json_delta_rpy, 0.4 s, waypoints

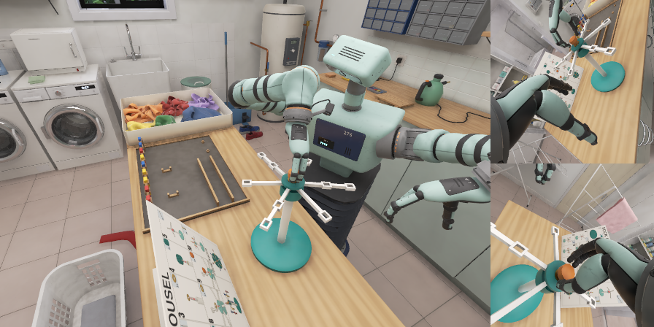R 523 44 298, 0 -1 -100, 83 55 -1, 36, tips 12 15 105, 18 64 105, 3 64 105. L 503 295 308, 1 1 -100, -47 88 0, 81, tips 13 10 103, 18 -89 104, 3 -90 105. Base. Camera 935 230 647, -61 -51 -60, -66 75 2

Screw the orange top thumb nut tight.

{"right": {"position": {"x": 0.4, "y": -1.6, "z": -0.9}, "rotation": {"roll": 0.4, "pitch": 0.5, "yaw": 50.7}, "grip": 0.44, "thumb": {"thumb_x": 0.0, "thumb_y": 0.1, "thumb_z": 0.0}, "index": {"index_x": -0.5, "index_y": -0.5, "index_z": 0.1}, "middle": {"middle_x": 0.0, "middle_y": -0.4, "middle_z": -0.4}}, "left": {"position": {"x": -0.1, "y": 0.2, "z": 0.0}, "rotation": {"roll": 0.1, "pitch": 0.0, "yaw": 0.0}, "thumb": {"thumb_x": 0.0, "thumb_y": -0.1, "thumb_z": 0.0}}, "base": {"forward": -0.1, "left": -0.1, "turn_left": 0.0}}
